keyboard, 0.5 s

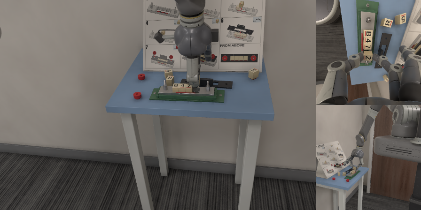R 70 402 708, 4 98 18, 21 -18 96, 20, tips 0 -24 175, 30 94 176, 0 20 178, -30 97 176. Base. Camera 477, -6 57 82, 99 11 0

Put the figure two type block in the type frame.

> a2 f17 w2 k1 j1 x15
